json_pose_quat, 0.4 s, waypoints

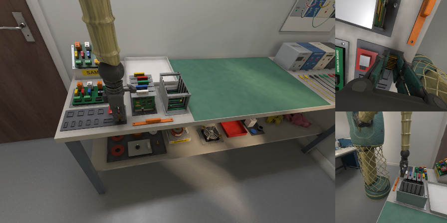R 619 -289 35, 0 0 -100, -99 -13 0, 21. Base. Camera 112 -412 580, 69 -13 -71, -9 -99 9
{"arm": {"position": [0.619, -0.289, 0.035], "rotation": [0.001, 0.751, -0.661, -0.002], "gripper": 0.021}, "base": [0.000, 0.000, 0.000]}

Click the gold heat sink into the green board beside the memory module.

{"arm": {"position": [0.651, -0.259, 0.067], "rotation": [0.001, 0.751, -0.661, -0.001], "gripper": 0.011}}
